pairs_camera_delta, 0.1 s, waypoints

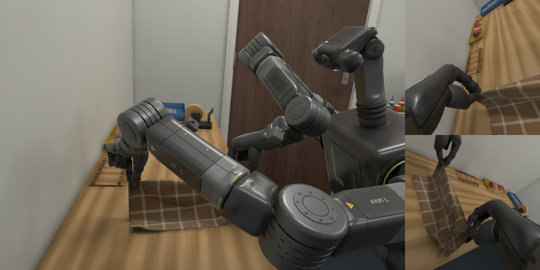R 86 99 784, -19 89 40, -79 -39 47, 0, tips 17 43 122, 24 56 124, 5 53 124, -10 43 56, -22 42 51. L -157 99 741, -13 88 46, 43 47 -77, 0, tips 16 -41 124, 27 -50 125, 9 -52 125, -11 -43 56, -22 -42 51. Base. Camera 1231, 6 -95 -32

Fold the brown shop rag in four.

R: position x=-9 y=+20 z=+58 thumb thumb_x=+2 thumb_y=+19 thumb_z=-10 index index_x=-3 index_y=-12 index_z=-5 middle middle_x=+1 middle_y=-9 middle_z=-5 ring ring_x=+1 ring_y=-1 ring_z=+1 little little_x=+0 little_y=+0 little_z=+0 | L: position x=-10 y=+20 z=+59 rotation rx=+0.1 ry=+0.0 rz=+0.0 thumb thumb_x=+3 thumb_y=-26 thumb_z=-12 index index_x=-7 index_y=+12 index_z=-6 middle middle_x=-3 middle_y=+12 middle_z=-7 ring ring_x=+1 ring_y=+0 ring_z=+0 little little_x=+1 little_y=+0 little_z=+0 | base forward=+0 left=+1 turn_left=+0.0
